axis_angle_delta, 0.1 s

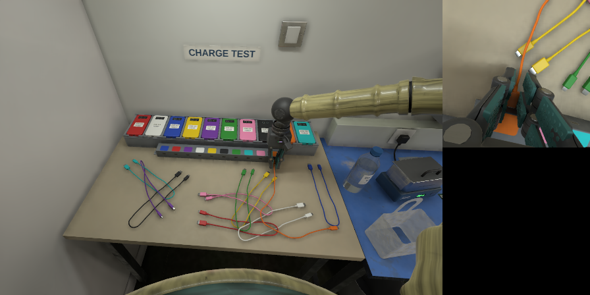R 655 -340 842, -15 3 -99, 27 96 -1, 14. Base. Camera 126 -15 1496, 70 -14 -70, -19 -98 0

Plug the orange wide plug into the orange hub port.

position: 1.7 -0.6 0.0; rotation: -0.17 -0.98 -0.02 2.1; gripper: 0.0
base: 0.0 0.0 0.0
